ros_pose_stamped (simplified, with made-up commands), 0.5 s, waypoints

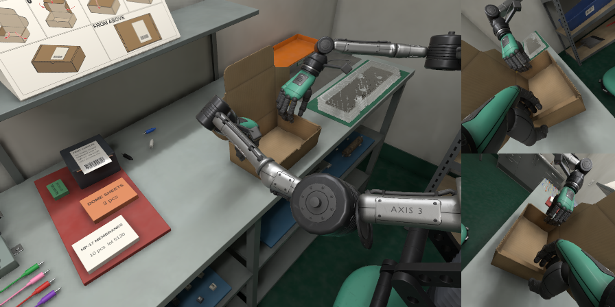R 546 -193 873, 1 3 -100, 30 95 3, 31, tips 15 24 124, 21 70 125, 4 70 125, -13 71 121, -27 73 109. L 588 33 872, 0 -3 -100, 7 100 -3, 32, tips 15 -23 124, 21 -70 125, 4 -71 125, -12 -71 121, -28 -73 110. Base. Camera 242 602 1470, 43 -61 -67, -83 -55 -3
right_pose: {position: {x: 0.5460, y: -0.1930, z: 0.8725}, orientation: {x: 0.150, y: 0.989, z: 0.015, w: 0.002}}
right_gripper: {position: 0.0314}
right_thumb: {thumb_x: 0.0147, thumb_y: 0.0238, thumb_z: 0.1239}
right_index: {index_x: 0.0211, index_y: 0.0700, index_z: 0.1250}
right_middle: {middle_x: 0.0039, middle_y: 0.0703, middle_z: 0.1250}
right_ring: {ring_x: -0.0128, ring_y: 0.0708, ring_z: 0.1211}
right_little: {little_x: -0.0271, little_y: 0.0726, little_z: 0.1095}
left_pose: {position: {x: 0.5875, y: 0.0330, z: 0.8716}, orientation: {x: 0.035, y: 0.999, z: -0.017, w: 0.001}}
left_gripper: {position: 0.0322}
left_thumb: {thumb_x: 0.0145, thumb_y: -0.0233, thumb_z: 0.1240}
left_index: {index_x: 0.0207, index_y: -0.0703, index_z: 0.1251}
left_middle: {middle_x: 0.0042, middle_y: -0.0707, middle_z: 0.1253}
left_ring: {ring_x: -0.0122, ring_y: -0.0708, ring_z: 0.1210}
left_little: {little_x: -0.0279, little_y: -0.0732, little_z: 0.1096}
base: {forward: 0.0000, left: 0.0000, turn_left: 0.000}

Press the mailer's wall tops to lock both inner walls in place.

right_pose: {position: {x: 0.5347, y: -0.2112, z: 0.9028}, orientation: {x: 0.103, y: 0.995, z: -0.002, w: 0.000}}
right_thumb: {thumb_x: 0.0148, thumb_y: 0.0235, thumb_z: 0.1240}
right_index: {index_x: 0.0211, index_y: 0.0701, index_z: 0.1250}
right_middle: {middle_x: 0.0039, middle_y: 0.0697, middle_z: 0.1250}
right_ring: {ring_x: -0.0129, ring_y: 0.0709, ring_z: 0.1211}
right_little: {little_x: -0.0271, little_y: 0.0727, little_z: 0.1095}
left_pose: {position: {x: 0.5845, y: 0.0518, z: 0.9027}, orientation: {x: 0.087, y: 0.996, z: 0.001, w: 0.001}}
left_gripper: {position: 0.0324}
left_thumb: {thumb_x: 0.0147, thumb_y: -0.0240, thumb_z: 0.1239}
left_index: {index_x: 0.0206, index_y: -0.0704, index_z: 0.1251}
left_middle: {middle_x: 0.0042, middle_y: -0.0708, middle_z: 0.1253}
left_ring: {ring_x: -0.0121, ring_y: -0.0709, ring_z: 0.1210}
left_little: {little_x: -0.0280, little_y: -0.0731, little_z: 0.1096}
base: {forward: 0.0000, left: -0.0001, turn_left: 0.000}
